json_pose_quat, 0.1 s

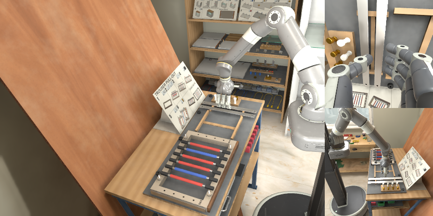R 481 -344 956, -2 -9 -100, 24 97 -10, 27, tips 0 -26 176, 30 24 179, 0 24 178, -30 24 178. Base. Camera 372 1226 2060, 26 -78 -58, -97 -23 -12
{"arm": {"position": [0.481, -0.344, 0.956], "rotation": [0.006, -0.121, -0.992, 0.048], "gripper": 0.027, "thumb": [0.000, -0.026, 0.176], "index": [0.030, 0.024, 0.179], "middle": [0.000, 0.024, 0.178], "ring": [-0.030, 0.024, 0.178]}, "base": [0.000, 0.000, 0.000]}

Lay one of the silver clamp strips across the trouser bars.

{"arm": {"position": [0.482, -0.345, 0.944], "rotation": [0.006, -0.120, -0.991, 0.052]}}
